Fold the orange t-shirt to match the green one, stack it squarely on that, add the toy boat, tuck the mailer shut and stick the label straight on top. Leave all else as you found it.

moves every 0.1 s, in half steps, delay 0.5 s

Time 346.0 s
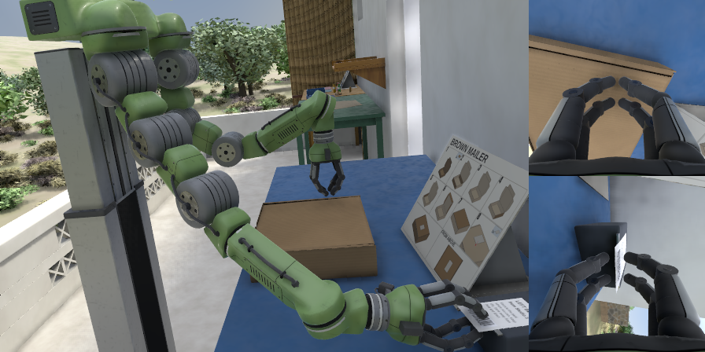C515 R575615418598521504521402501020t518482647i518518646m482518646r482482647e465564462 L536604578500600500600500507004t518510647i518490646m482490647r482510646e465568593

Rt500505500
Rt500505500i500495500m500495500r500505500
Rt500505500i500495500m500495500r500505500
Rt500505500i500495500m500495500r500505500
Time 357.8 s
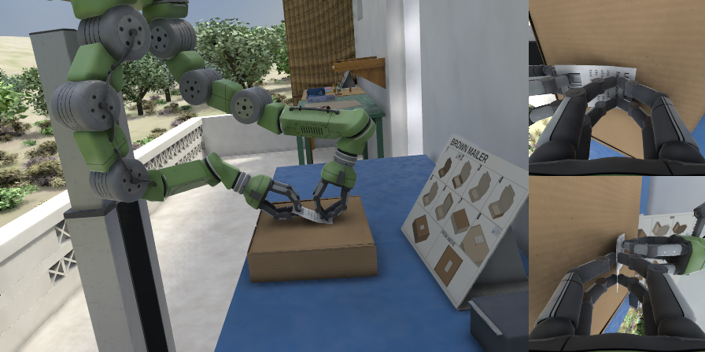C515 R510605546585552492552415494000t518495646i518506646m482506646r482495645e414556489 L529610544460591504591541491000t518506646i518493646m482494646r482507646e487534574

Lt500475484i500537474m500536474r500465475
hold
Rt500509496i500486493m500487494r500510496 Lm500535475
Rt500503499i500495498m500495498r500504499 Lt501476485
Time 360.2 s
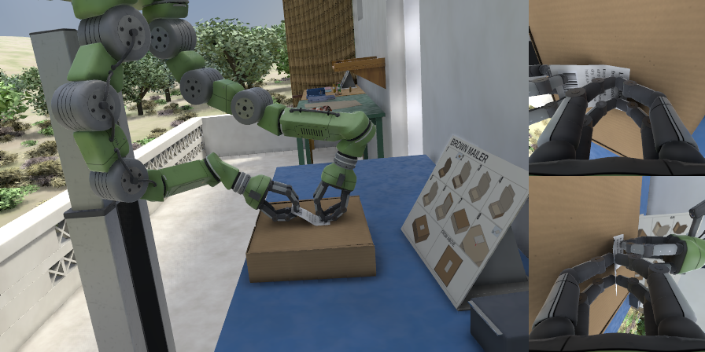C515 R509605546585552492552415494000t518491644i518504643m482504643r482491644e414556489 L529611543460591504591540491000t518503645i518493646m482496646r482505645e487534574

R471486498i500504502r500497501
R482490499t500498500i500504501m500503501r500497500
Rm500502501r500498500
Rm500502501
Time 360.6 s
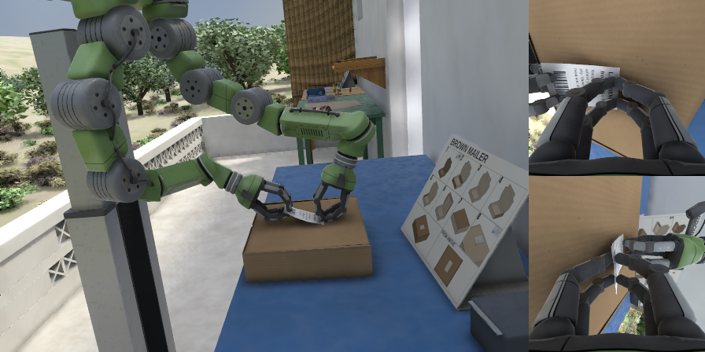C515 R503604546585552492552415494000t518489646i518505644m482506644r482491645e413556486 L529611544460591504591540491000t518502645i518493646m482496646r482505645e487534574

Rr500499501
Rt500501500i500499500m500499500r500501500 Lt500478487i500535477m500534477r500467479
Rt500505499i500493498m500493498r500507498 L502494499t500481489i500532481m500530481r500471483
Rt500510496i500486494m500486494r500514494 L504486500t500483490i500529483m500527483r500474485
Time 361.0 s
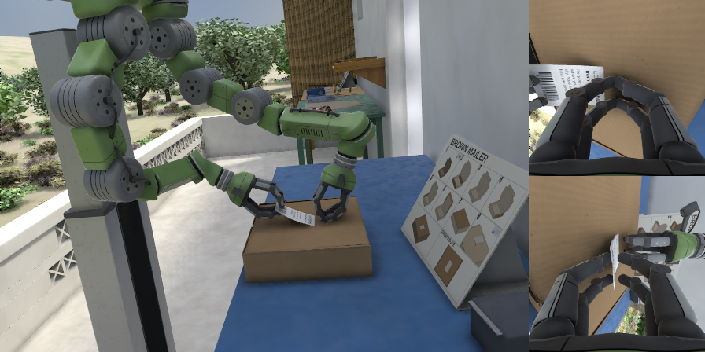C515 R499601546585552492552415494007t518487646i518510646m482510645r482487646e414554483 L529611543460591504591540491000t518502645i518493646m482496646r482505645e487534574

Rt500511495i500484492m500484492r500516493 L508482503t500484491i500526485m500525485r500476486
L511482504t500485492i500525486m500524486r500477487
Rt500509497i500488495m500487494r500513495 L512480501t500486492i500524487m500523487r500478488
Ri500488495 L510482502t500486493i500523488m500522488r500479489
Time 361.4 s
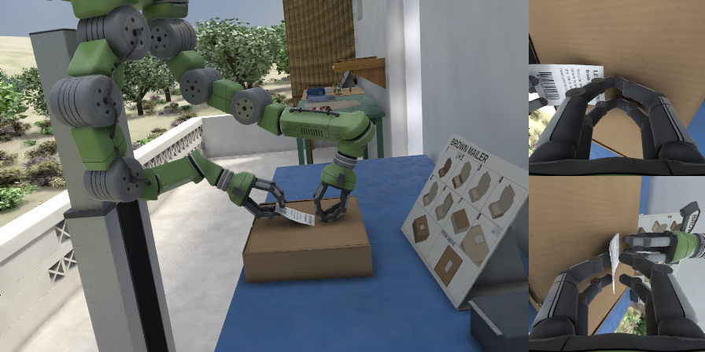C515 R499601546585552492552415494008t518486646i518510646m482510646r482487646e414554483 L529611544460591504591540491000t518503645i518493646m482496646r482505645e487534574

Rt500508497m500487494 L505490502t500487493i500522488m500521488r500480489
Li500522489m500521489r500480490
Lt500490495i500517491m500517491r500485492
Rm500487493 Lt500497499i500507497m500506497r500495498
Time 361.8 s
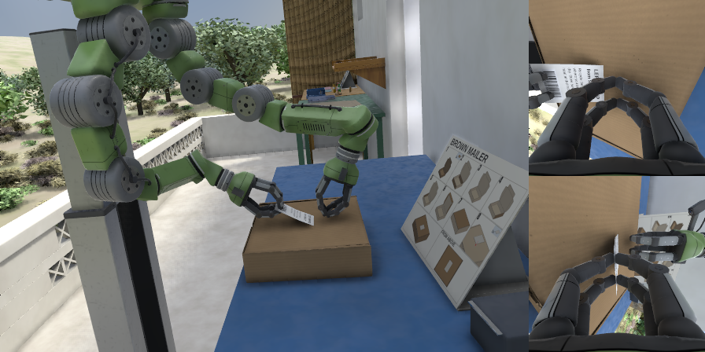C515 R499601546585552492552415494000t518491644i518504643m482505644r482492644e414554483 L531607544460592504591540491000t518503645i518493646m482495646r482505645e488532574

Ri500488493 L500500500500498500500t500500499i500504498m500503498r500498499
R500498500 L506488504504488500500t500504500i500499499m500498499r500502499
R504496500 L510476509510478498500t500511500i500491500m500490500r500510500
R504494500 L514470511512472497500t500515501i500486501m500485501r500514501
R504492500 L512470512512472497500t500513500i500487501r500513501
R504492500 L513468510512472497500i500493500
